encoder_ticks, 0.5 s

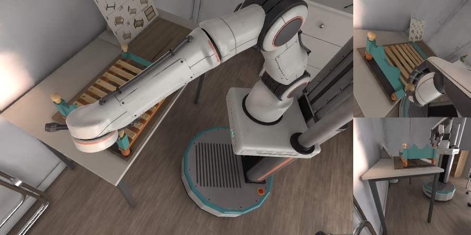R joints -29 34 82 -63 103 99, 618 164 988, 1 1 -100, -7 -100 -1, 23, tips 22 43 177, 34 87 178, 9 89 178, -14 60 80, -31 60 72. Torso joints 542. Base. Camera 460 499 1617, -5 -54 -84, -100 -2 8
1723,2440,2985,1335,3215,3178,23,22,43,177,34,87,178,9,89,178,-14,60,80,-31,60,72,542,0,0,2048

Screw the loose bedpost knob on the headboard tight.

1793,2596,2726,1335,3599,3304,23,21,43,177,34,88,178,9,89,178,-14,61,79,-31,59,72,542,0,0,2048
